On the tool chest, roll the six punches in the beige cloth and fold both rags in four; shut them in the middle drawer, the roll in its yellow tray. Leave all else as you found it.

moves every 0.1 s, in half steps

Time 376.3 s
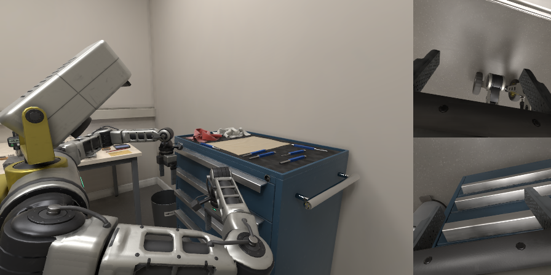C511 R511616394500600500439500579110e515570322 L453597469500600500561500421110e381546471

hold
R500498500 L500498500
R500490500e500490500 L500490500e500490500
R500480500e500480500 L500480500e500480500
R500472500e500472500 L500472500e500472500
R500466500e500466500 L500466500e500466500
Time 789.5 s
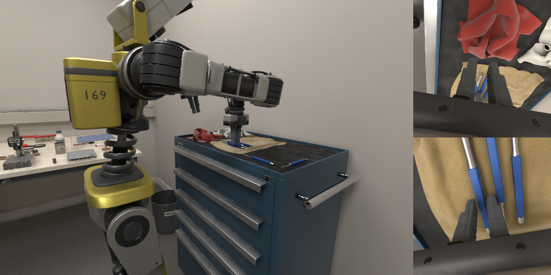C511 R532551466500600500582500557016e542496394 L487520505525597497576483562016e402469521

R500470500
R500446500
R500458500
hold
R500500500
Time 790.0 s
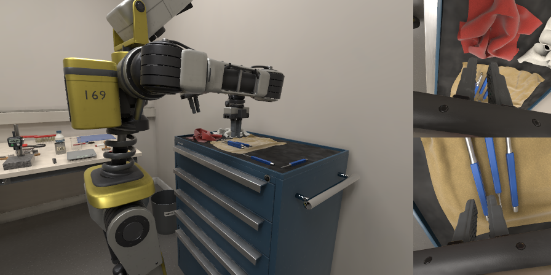C511 R532543466500600500582500557016e542492394 L486520505525597497576482562016e402469521

hold
R501500493500500500504
R511504460
R523506425
R528506408
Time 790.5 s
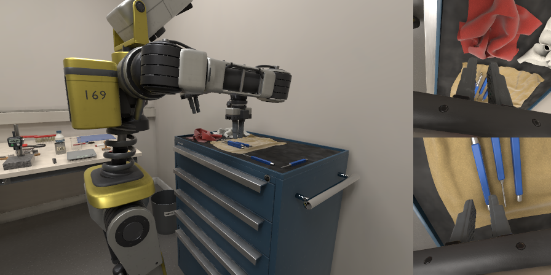C511 R534544458500600500582500557020e546493386 L487520505525597497576483562016e402469521

R527506406
R527506406
R527506406e517496408
R527506406
R527508406500502500500
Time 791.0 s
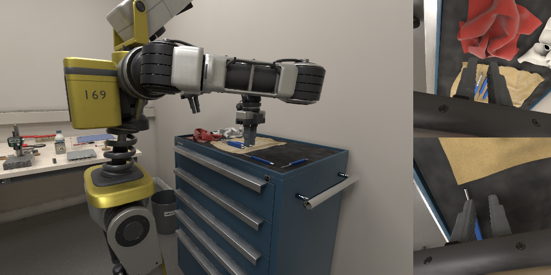C511 R542546432500600501582500557020e552493360 L487520505525597497576482562016e402469521

R527508406
R525506413
R516502446
hold
R500500500497500500500
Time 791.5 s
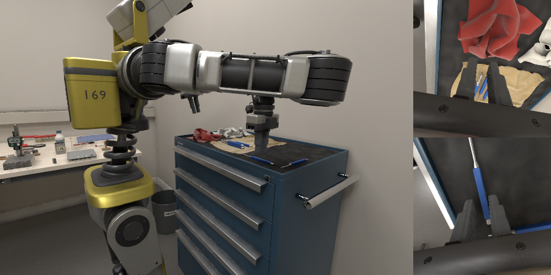C511 R547547415500600501582499557020e550493342 L487520505525597497576483562016e402469521

hold
hold
R500518500500502500500
R500532500500504500500
R500530500500504500500
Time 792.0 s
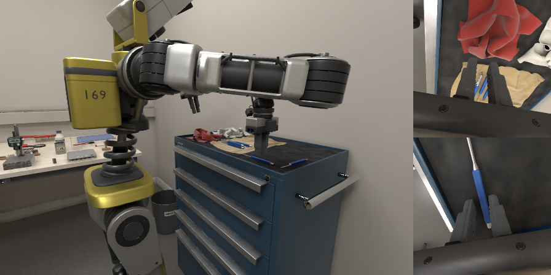C511 R547550415500600500583500555020e550495343 L487520505525597497576483562016e402469521

R501520501
R500514500
R500512500
R500508500
hold
